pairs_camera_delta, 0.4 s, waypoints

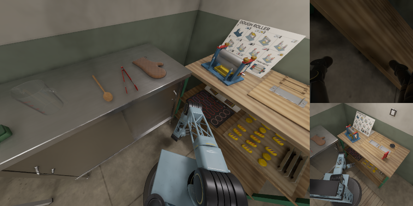R 389 340 1349, 58 -10 81, 81 -1 -58, 136, tips 0 -81 176, 30 124 157, 0 78 178, -30 124 157. Base. Head 17 52. Camera 1369, 1 -61 -79

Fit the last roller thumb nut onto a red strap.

position x=-31 y=-2 z=-35 rotation rx=-6.1 ry=-7.4 rz=+12.0 grip=-25 thumb thumb_x=+0 thumb_y=+8 thumb_z=-1 index index_x=+0 index_y=+0 index_z=+0 middle middle_x=+0 middle_y=-18 middle_z=+0 ring ring_x=+0 ring_y=+0 ring_z=+1 | base forward=+0 left=+0 turn_left=+0.0 | head pan=-0.1 tilt=+0.0
